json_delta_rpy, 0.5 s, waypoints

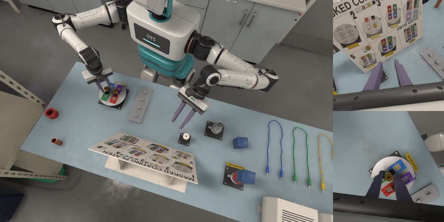R 414 -135 81, 0 0 -100, -88 48 0, 32. L 412 317 190, 57 -10 -82, -18 -98 0, 36. Base. Camera 676 383 910, -36 -18 -92, -53 85 4

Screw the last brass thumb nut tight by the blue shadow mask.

{"right": {"position": {"x": 0.0, "y": 0.0, "z": 0.1}, "rotation": {"roll": 0.0, "pitch": 0.1, "yaw": -30.1}, "grip": 0.11}, "left": {"position": {"x": 0.0, "y": 0.0, "z": -0.1}}}
